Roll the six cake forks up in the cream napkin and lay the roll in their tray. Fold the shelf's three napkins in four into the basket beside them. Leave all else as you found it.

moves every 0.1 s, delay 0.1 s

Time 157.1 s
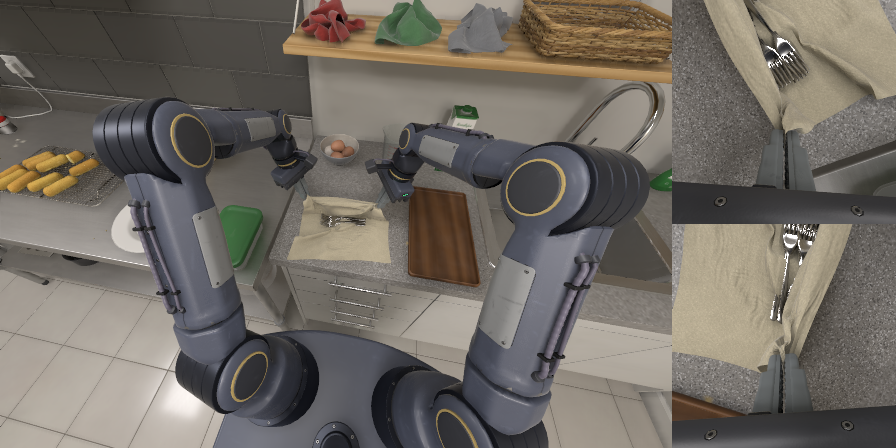C554 R533636369476597505476489596003e563546296 L478637378524597496441511420002e449543312 E511554

R501498500495517504500 L501498500494482498500
R501498500495517504500 L500498500494482498500
R501499500495518504500 L500498500494483498500
R501498500495518505500 L500498500494483497500
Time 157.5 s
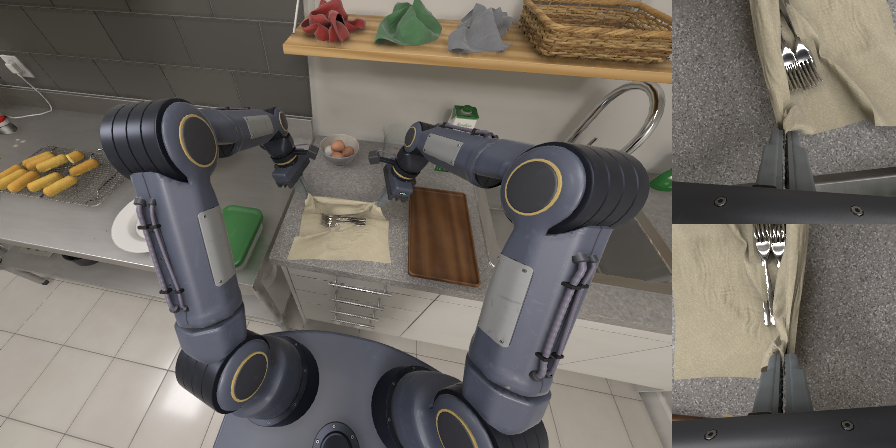C554 R534636370472596505502496600003e563546297 L478636379528596494464505407002e450544313 E511554

R501498500496517505500 L500498500494482497500
R501499499496516504500 L500499500494483498500
R500499499497511502500 L500499499496489499500
R500499499 L500499499
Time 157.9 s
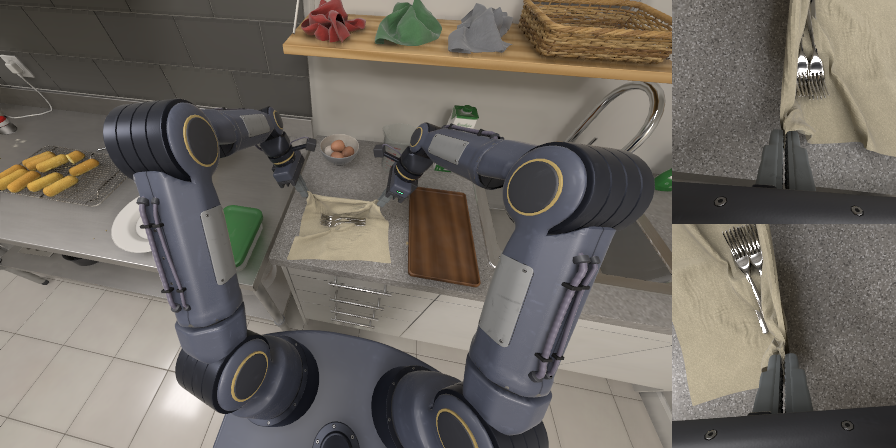C554 R534636370467594506526503597003e564546296 L478636379533594493488497401002e450544314 E511554

hold
hold
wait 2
R500494498499503500500 L500494498500498500500
R500489496499505501500 L500489496499495501500
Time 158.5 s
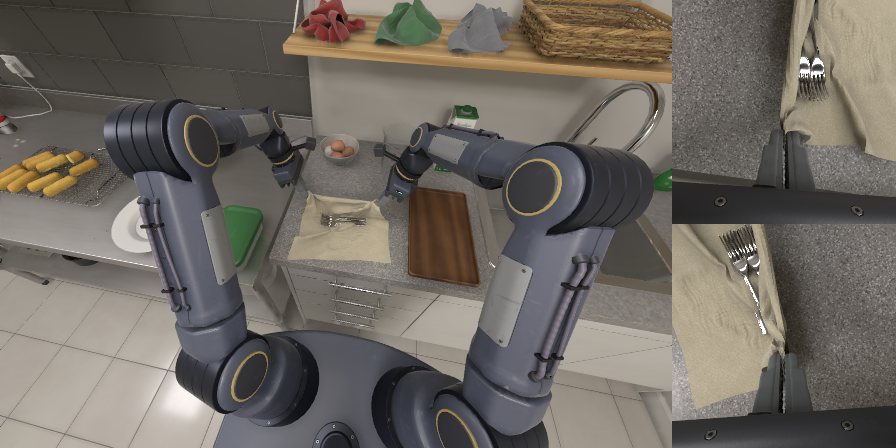C554 R534636370467594506527503596003e563546296 L478636379534594493489497401002e450544314 E511554

R500488494499506501500 L499488494498494501500
R500491493498506500500 L499490493498494500500
R499494492497506500500 L498493492498494500500
R499495491498506500500 L498495491498494501500
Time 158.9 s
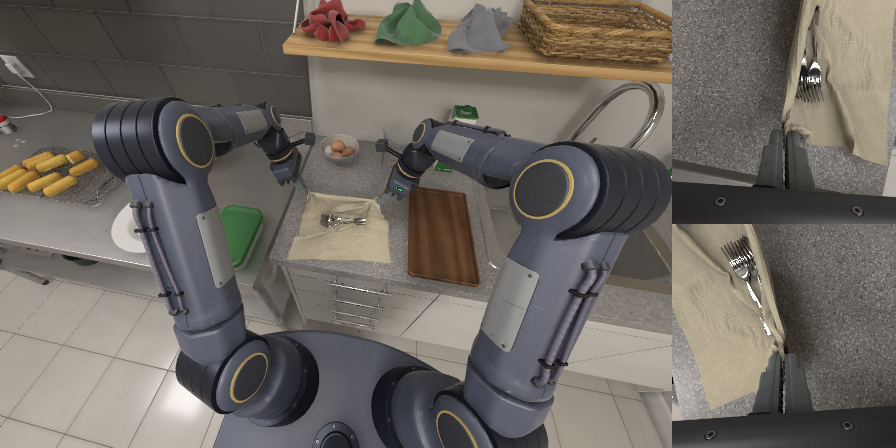C554 R533632368466594507535506594003e563544294 L478632377534594493497494400002e450542311 E511554

R499497488499505500500 L498498488499495501500
R498500486501505500500 L498500486500495500500
R497503483501505500500 L497502484501495499500
R497503482501505500500 L497503482502495499500
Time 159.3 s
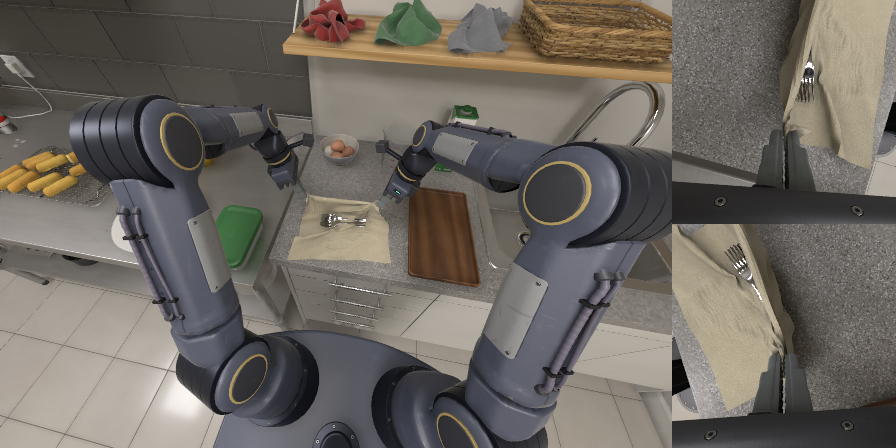C554 R533631364467594508542507590003e563541289 L477631373534594495505493400002e449540307 E511554

R497504482501505500500 L497504482502495500500
R497505483502505500500 L497505483501495500500
R498506485502505500500 L497507486501496500500
R498508486 L497508487501496500500
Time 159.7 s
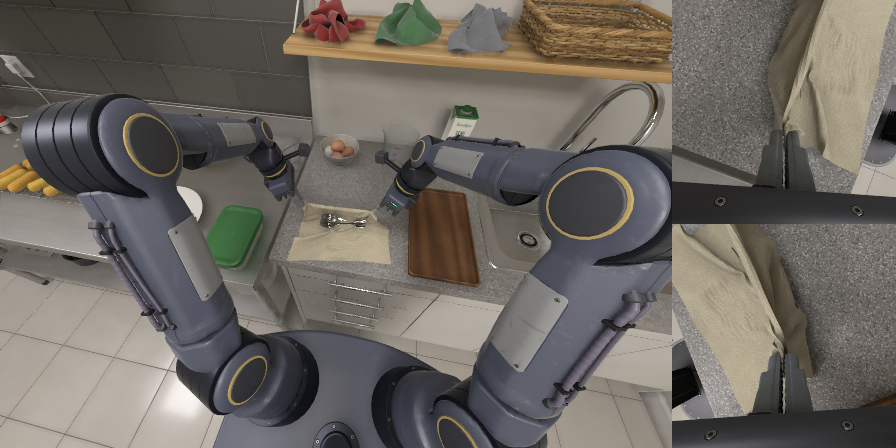C554 R531633357467594512549506587003e563538284 L476633366535594499512495401002e446537301 E511554

R498509487501503500500 L498509488501497500500
R499511488501503500500 L498510488501497499500
R499512489501503499500 L498511489501497499500
R499512491501503499500 L498512491502497500500
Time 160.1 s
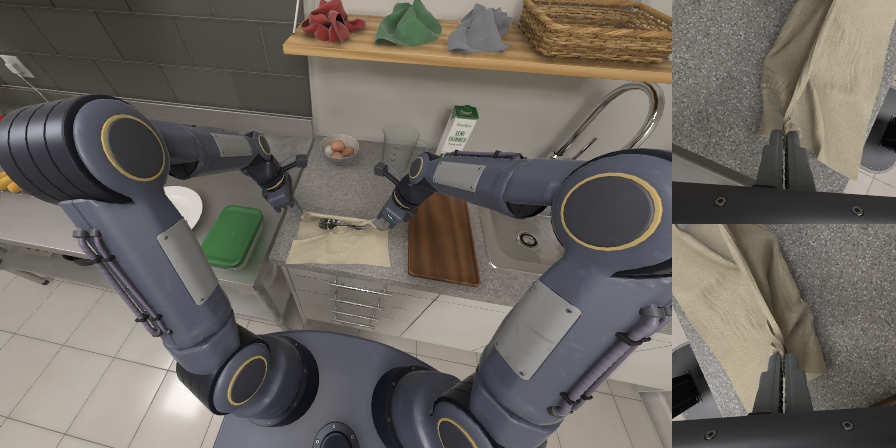C554 R530637352468593516553504585003e563536281 L475637361536593502517496402002e444536298 E511554

R499512493502503500500 L498512493502498500500
R500512495 L499512495501498500500
R500512497501501500500 L500512497
R500512499 L500512499500499500500
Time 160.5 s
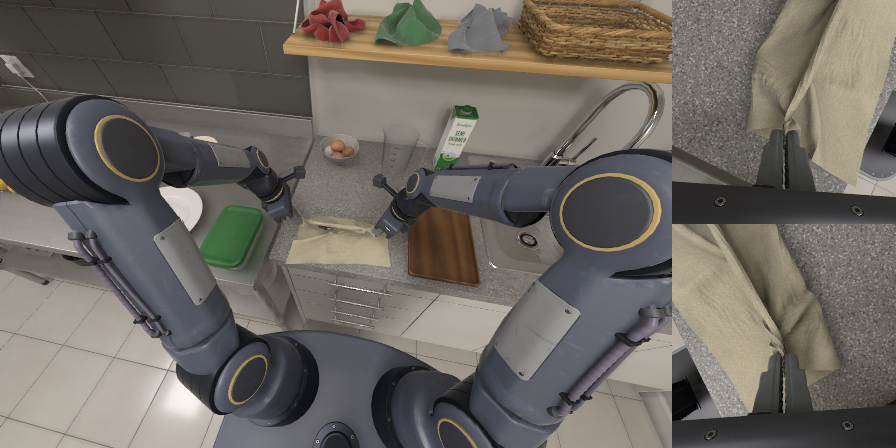C554 R530643350469593519556502583003e563536281 L474643359536593506521498402002e443536298 E511554

R500512499 L500512500
R501512499e504505509 L500512499
R501512499 L500512499
R500512499 L501511499
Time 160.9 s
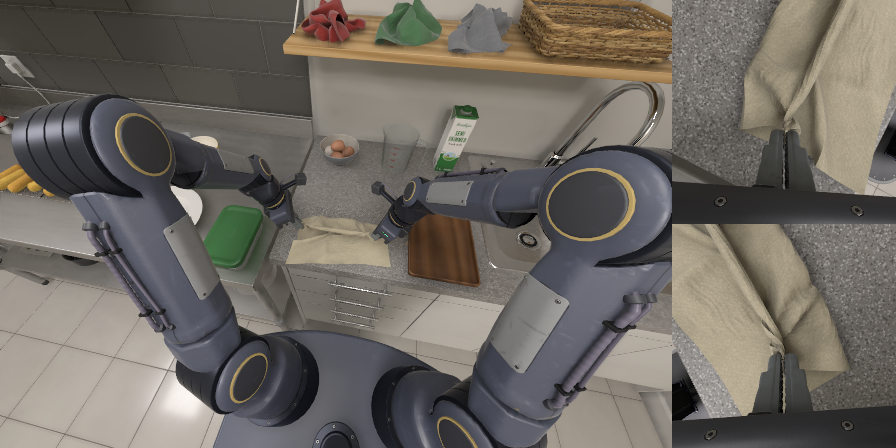C554 R530648349469593519557502582003e563538284 L475648359536593506521498402002e444537301 E511554

R500512500 L500511500
R501511500 L500511500
R501506500 L500507500
hold
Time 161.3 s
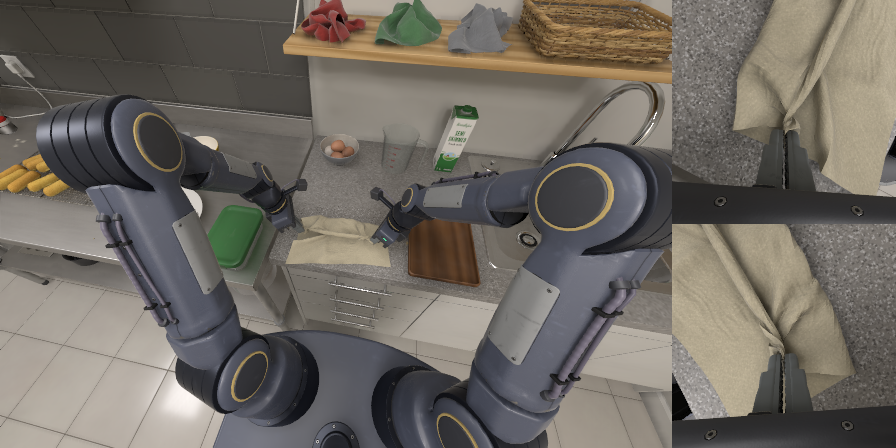C554 R530653350469593519556502583003e564540288 L475654359536593506521498402002e445539305 E511554

R500499499
hold
R500500499500500500510 L500499499501500500510
R501499499500500500506 L500499499501500500506
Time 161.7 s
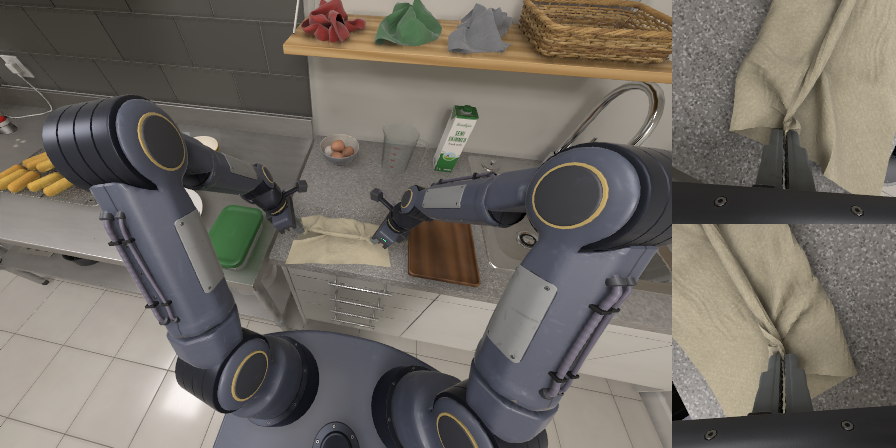C554 R530654350469593519557502582003e564541289 L475654359536593506521498402002e445540306 E511554

R501499499
hold
hold
R500499499500500500497
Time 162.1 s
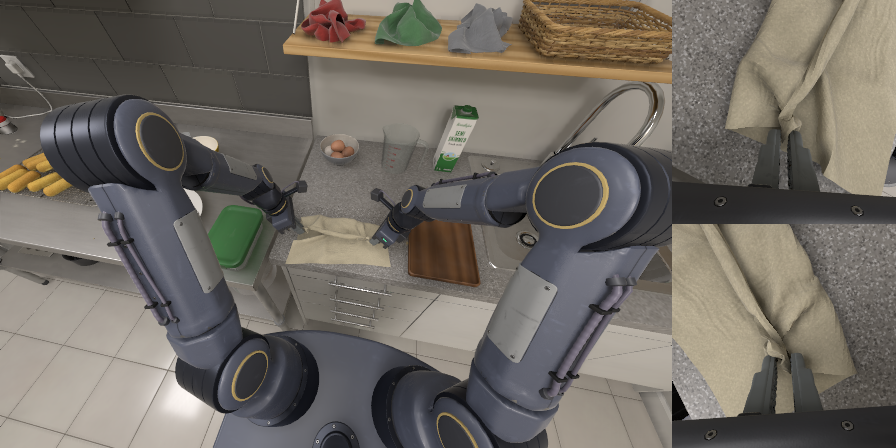C554 R530654350469593519556502582008e564541289 L474654359536593506521498402006e444539305 E511554

hold
R500499499500500500506
R500500499500500500510 L501500499500500500507
hold
hold
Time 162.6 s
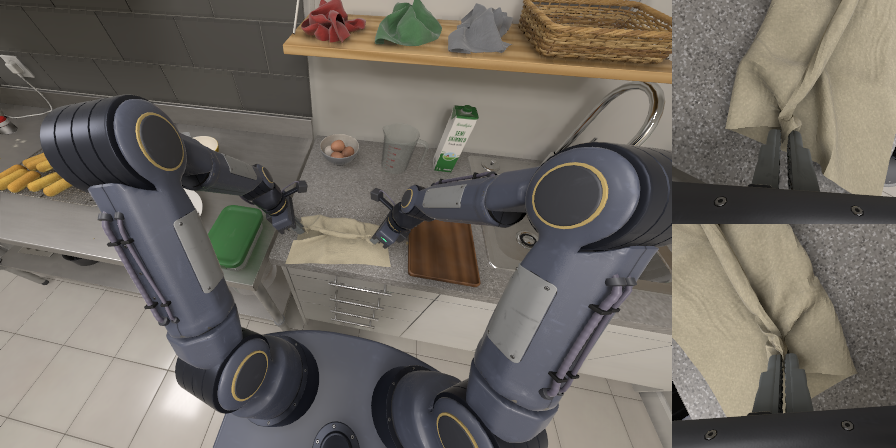C554 R530654350469593519557502582003e564541289 L475654359536593506521498402006e444539306 E511554

L500499499
R500499498501500500507 L500499499500500500506
hold
R500498499500500500500 L500498499
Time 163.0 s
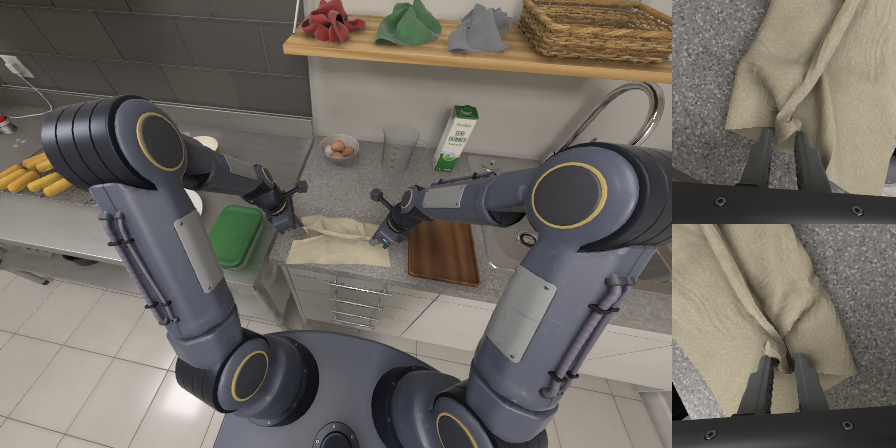C554 R530654350469593519557502582020e564541289 L475654359536593506521498402019e444539306 E511554

R501495500500499499500 L499495499500501501500
R503491499500498498500 L497491500500503502500
R504486498499497498500 L495486500500504502500
R505483498499496498503 L495482500500504502503
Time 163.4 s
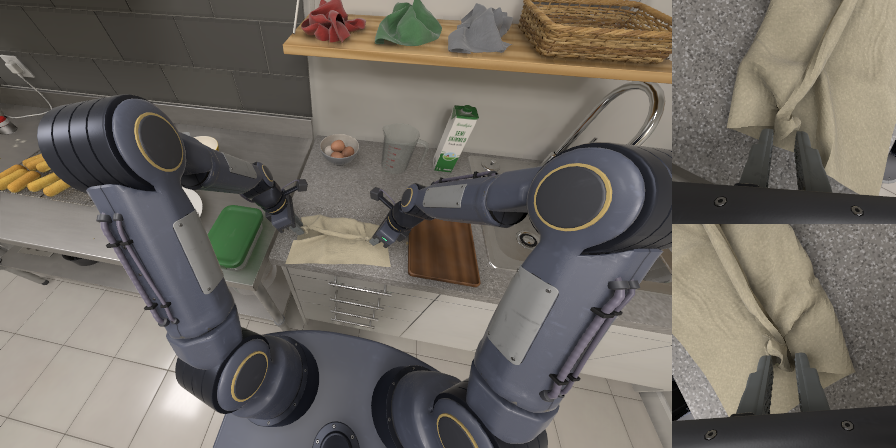C554 R530652350470594519555501583020e563540287 L474653359535594506520498402019e445539304 E511554

R506483498499496498500 L495483500500503502500
R507486498499496498500 L496486500500503502500
R506492496499495496500 L497492497500504504500
R506495495498494494500 L498495495500505507500
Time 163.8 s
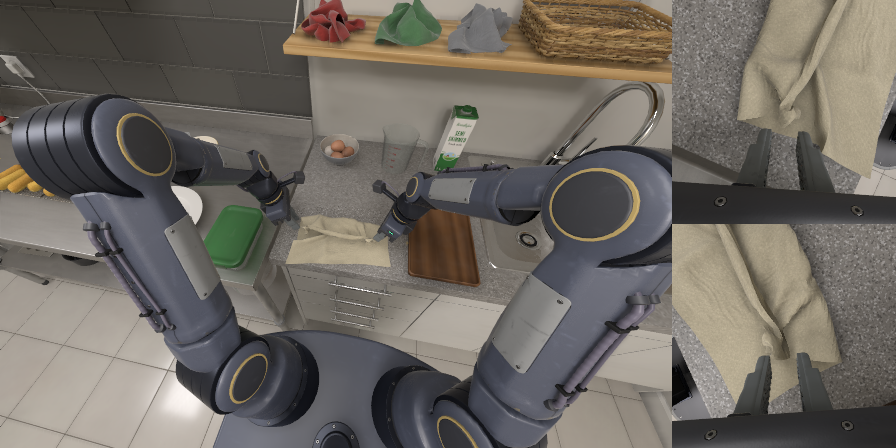C554 R533646349472595515551501586023e564538284 L472646360533594504515499401022e444537301 E511554

R505496492498493493500 L497497491500506508500
R506497490498492493500 L496497487500506507500
R506497487497492493500 L495497483501505507500
R506498485497493493500 L495497480501505508500
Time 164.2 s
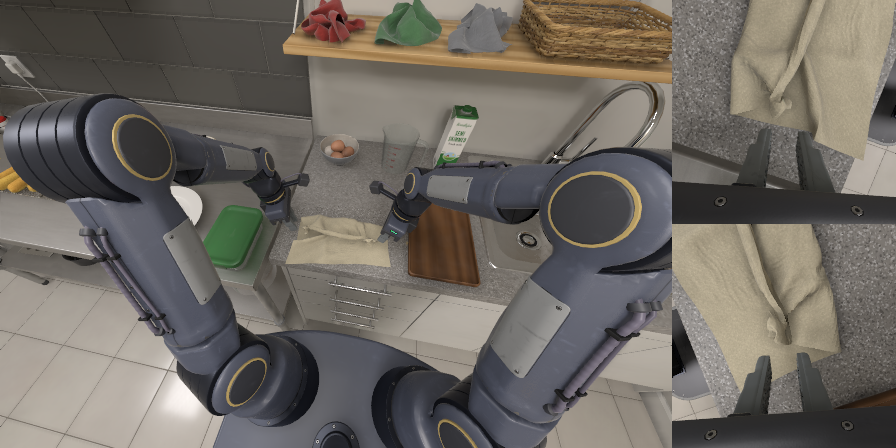C554 R535644346479597510541499591023e561537282 L470645356523597501506500400022e446535298 E511554

R505498483497493493500 L495498477500506508500
R505498482498493493500 L495498474500506507500
R505498480498493493500 L495498471500505507500
R505498478497492493500 L495498469500505508503
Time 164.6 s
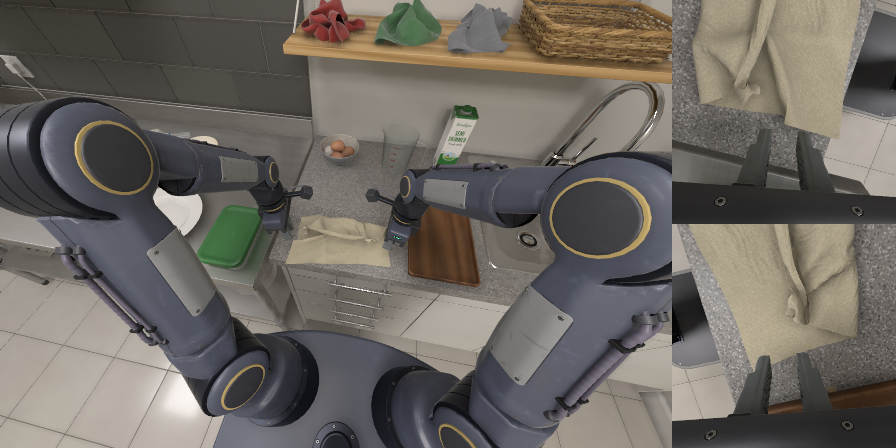C554 R537644340489599505531499595023e559535279 L468644347512599501498501400022e445533291 E511554

R505499477497492493500 L495499467499505508500
R505500478498493493500 L495499468499505507500
R503499485 L497499479500504504500
R501499494 L499500491500501502503
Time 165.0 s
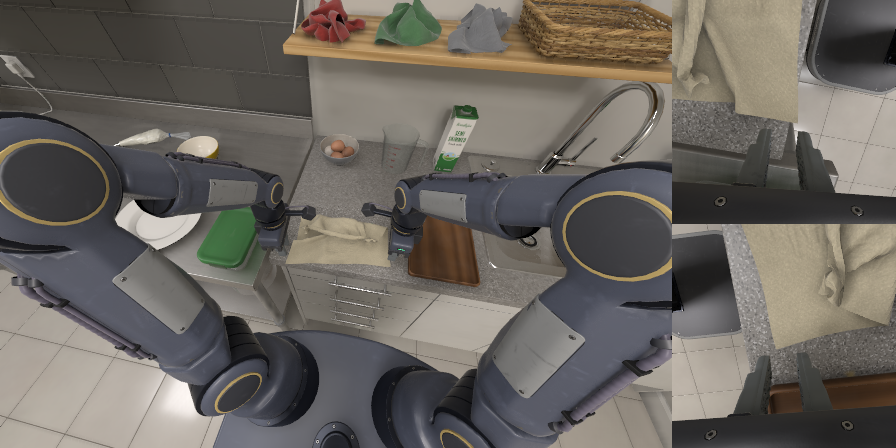C554 R539643331499600501521500598023e558533274 L466644334502600500491500400022e442531282 E511554

R501500499499500500500
L501500500500500500500
hold
hold
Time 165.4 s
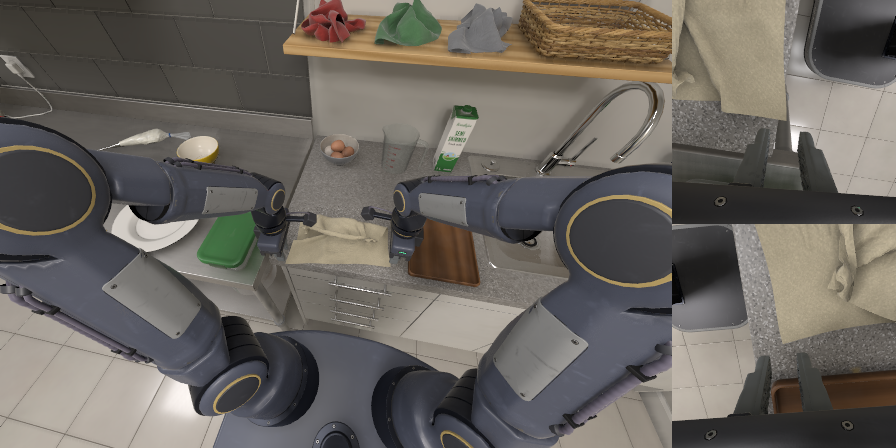C554 R540643330500600499520501598023e558533274 L466644332500600500490500401025e441531281 E511554

hold
L500499499
hold
R500501499 L500500499
R499506500 L502506500
R498513501 L504513501
